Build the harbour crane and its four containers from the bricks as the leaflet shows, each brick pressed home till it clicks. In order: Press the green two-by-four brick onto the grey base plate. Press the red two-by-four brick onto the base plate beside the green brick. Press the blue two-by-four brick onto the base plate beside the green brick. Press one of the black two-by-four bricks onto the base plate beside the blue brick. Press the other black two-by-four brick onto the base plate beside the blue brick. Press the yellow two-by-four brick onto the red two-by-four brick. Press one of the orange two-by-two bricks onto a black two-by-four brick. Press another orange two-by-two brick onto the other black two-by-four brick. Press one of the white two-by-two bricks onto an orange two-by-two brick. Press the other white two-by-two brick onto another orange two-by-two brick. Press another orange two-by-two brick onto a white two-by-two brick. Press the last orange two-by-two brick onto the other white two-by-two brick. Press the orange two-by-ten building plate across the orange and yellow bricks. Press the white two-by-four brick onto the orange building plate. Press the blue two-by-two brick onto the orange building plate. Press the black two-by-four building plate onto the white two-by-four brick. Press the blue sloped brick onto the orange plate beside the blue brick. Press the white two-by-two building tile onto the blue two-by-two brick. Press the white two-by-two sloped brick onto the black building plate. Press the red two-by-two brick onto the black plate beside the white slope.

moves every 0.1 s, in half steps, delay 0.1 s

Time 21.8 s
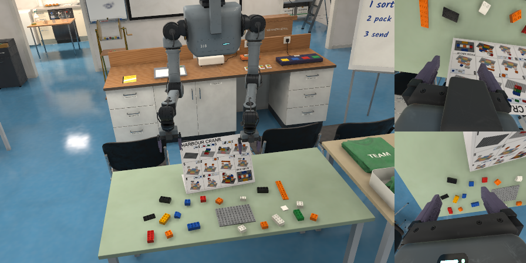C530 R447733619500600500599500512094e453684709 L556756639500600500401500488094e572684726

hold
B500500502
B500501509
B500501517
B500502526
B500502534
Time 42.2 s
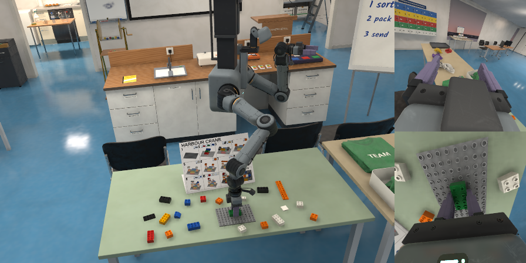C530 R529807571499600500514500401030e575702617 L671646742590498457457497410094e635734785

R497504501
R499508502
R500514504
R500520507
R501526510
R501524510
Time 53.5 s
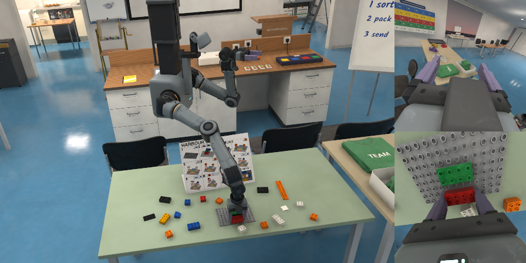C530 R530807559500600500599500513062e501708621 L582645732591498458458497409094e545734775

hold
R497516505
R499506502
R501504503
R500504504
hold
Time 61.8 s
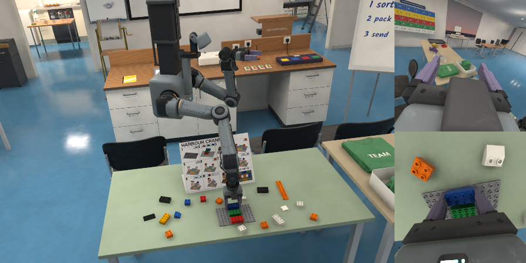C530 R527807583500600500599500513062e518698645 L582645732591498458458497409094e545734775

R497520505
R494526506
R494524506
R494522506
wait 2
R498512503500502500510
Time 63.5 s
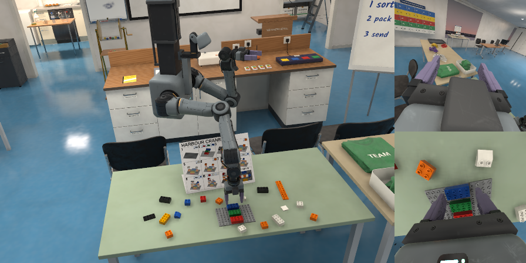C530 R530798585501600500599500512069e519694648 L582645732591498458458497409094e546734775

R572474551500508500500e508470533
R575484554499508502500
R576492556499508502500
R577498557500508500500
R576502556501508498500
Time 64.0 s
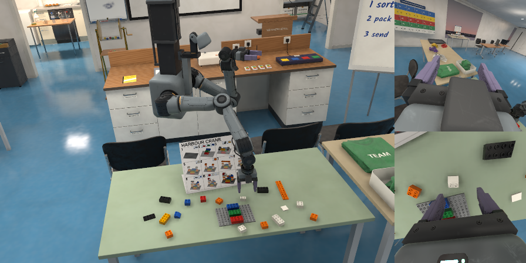C530 R550792600500600499600500504075e522688658 L582645732591498458458497409094e546734775

R574508555501508498500
R573516553500508500500
R567524548500506500500
R556530539500504500500
R535534527500504500500
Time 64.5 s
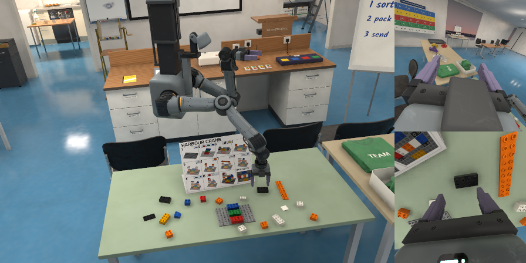C530 R570797614500600500600500497075e523691661 L582645732591498458458497409094e546734775

R518532513
R509518505
R502506501
hold
hold
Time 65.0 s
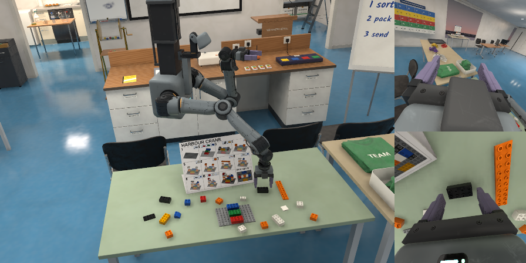C530 R574802617500600500600500496075e522697659 L582645732591498458458497409094e545734775

R500516500e499522497
R498530499500502500500e500538493
R497534501
R500526500501500498460
R503514499501500498460
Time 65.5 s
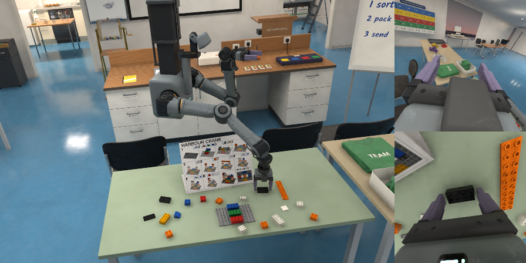C530 R573808617500600500600500495075e522703658 L582645732591498458458497409094e545734775

R501506498500500500460
R500502500
R499500502500500500460
R499500502500500500490
R500500500500500500490
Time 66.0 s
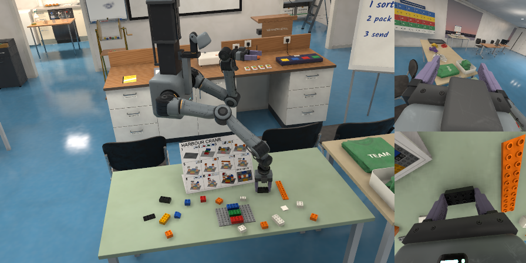C530 R574809617500600500600500495062e521704658 L582645732591498458458497409094e545734775

R500500500500500500490
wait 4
R495480492500508500500
R488460481500518500500
R476454459500536500500
R460462440500554500500
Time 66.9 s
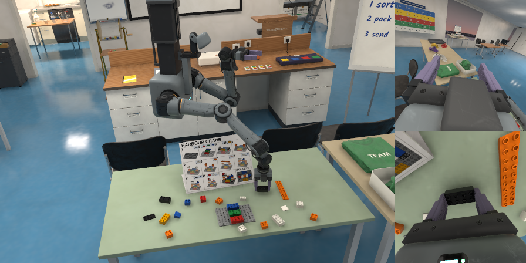C530 R572805615500600500599500488062e522700658 L582645732591498458458497409094e545734775

R451472427500564500500
R450478425500568500500e489484460
R449484423500570500500e485488456
R449492423500570500500 Le502502497
R449500423500570500500
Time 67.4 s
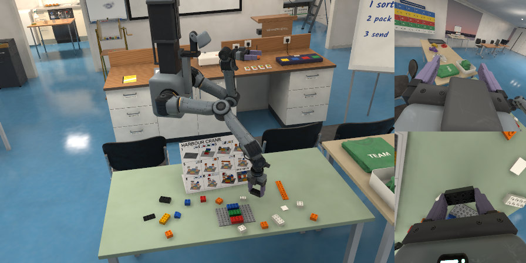C530 R560797596500600500575500434062e519693649 L582645732591498458458497409094e545733776

R450502425500568500500
R457510429500562500500e473512441
R460522440500554500500e475528449
R471528459500538500500e478532463
R486530477500522500500e483528475
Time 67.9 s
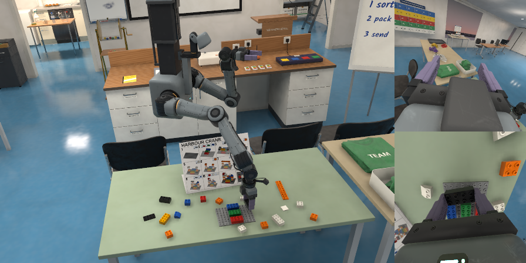C530 R547799576500600500523500403062e512695634 L582645732591498458458497409094e545734775

R494520491e493522493
R498506499498502499500e502504501
R502500501e503496502
R502500501500500500500
hold
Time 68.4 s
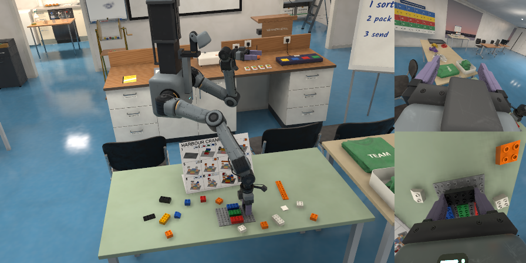C530 R545803573500600499512499401062e510699631 L582645732591498458458497409094e545734776

hold
R500506500
R500512500
R498514499
R498512499
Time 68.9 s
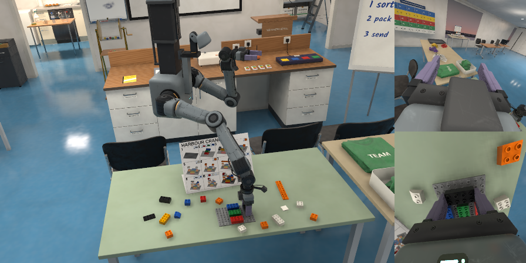C530 R545805573500600500513500401062e510700631 L582645732591498458458497409094e545734775

R497514501e501520498
R498516503e502522501
R495520504e502518501
R494526506
R493526507
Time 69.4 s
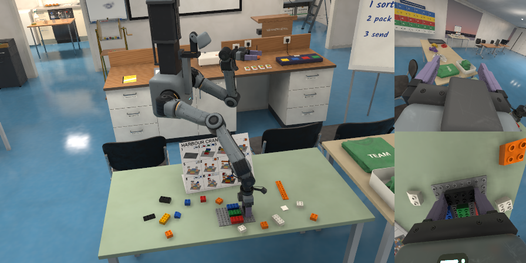C530 R544807573500600500513500401062e510703631 L582645732591498458458497409094e545734775

R493522507
hold
hold
R496512502502500501510
R500502500502500501507
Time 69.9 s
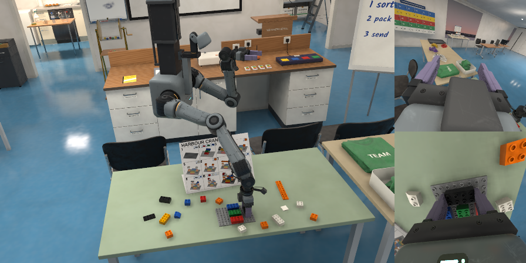C530 R544807573500600500513500401062e510704631 L582645732591498458458497409094e545734775

R500500500
R500500500500500500500
hold
R500496500
R498474499
